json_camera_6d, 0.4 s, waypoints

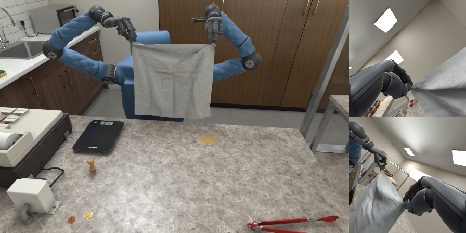R -186 -330 960, 48 87 8, 58 -25 -78, 0, tips 17 45 122, 24 56 124, 6 53 123, -14 43 57. L 155 -312 932, -2 99 -10, 3 11 99, 0, tips 16 -49 120, 24 -55 124, 6 -50 122, -14 -43 57. Camera 1552, 0 -83 -56
{"right": {"position": [-0.186, -0.330, 0.960], "rotation": [0.657, -0.420, 0.626, 0.582, -0.246, -0.775], "gripper": 0.000, "thumb": [0.017, 0.045, 0.122], "index": [0.024, 0.056, 0.124], "middle": [0.006, 0.053, 0.123], "ring": [-0.014, 0.043, 0.057]}, "left": {"position": [0.155, -0.312, 0.932], "rotation": [-0.999, -0.016, 0.036, 0.034, 0.105, 0.994], "gripper": 0.000, "thumb": [0.016, -0.049, 0.120], "index": [0.024, -0.055, 0.124], "middle": [0.006, -0.050, 0.122], "ring": [-0.014, -0.043, 0.057]}}

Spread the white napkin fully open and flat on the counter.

{"right": {"position": [-0.185, -0.288, 0.988], "rotation": [0.656, -0.421, 0.627, 0.582, -0.246, -0.775], "gripper": 0.000, "thumb": [0.020, 0.065, 0.111], "index": [0.023, 0.043, 0.118], "middle": [0.006, 0.043, 0.117], "ring": [-0.013, 0.042, 0.057]}, "left": {"position": [0.155, -0.267, 0.960], "rotation": [-1.000, -0.009, 0.023, 0.022, 0.105, 0.994], "gripper": 0.000, "thumb": [0.020, -0.065, 0.111], "index": [0.023, -0.042, 0.119], "middle": [0.006, -0.044, 0.118], "ring": [-0.013, -0.043, 0.057]}}
